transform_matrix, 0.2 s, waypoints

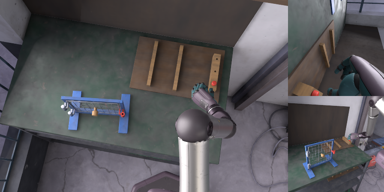R 599 104 937, 83 1 -56, -1 100 1, 26, tips 15 18 124, 15 75 126, 6 43 74, -10 40 66, -21 39 59. Base. Camera 153 200 2282, 23 9 -97, 36 -93 0
matrix: -0.565 -0.006 0.825 0.599 0.002 1.000 0.008 0.104 -0.825 0.006 -0.565 0.937; gripper: 0.026; thumb: 0.015 0.018 0.124; index: 0.015 0.075 0.126; middle: 0.006 0.043 0.074; ring: -0.010 0.040 0.066; little: -0.021 0.039 0.059
base: 0.000 0.000 0.000

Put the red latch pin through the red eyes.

matrix: -0.570 0.012 0.822 0.636 0.009 1.000 -0.009 0.071 -0.822 0.002 -0.570 0.920; index: 0.015 0.076 0.126; middle: 0.006 0.043 0.075; ring: -0.010 0.040 0.065; little: -0.022 0.040 0.059
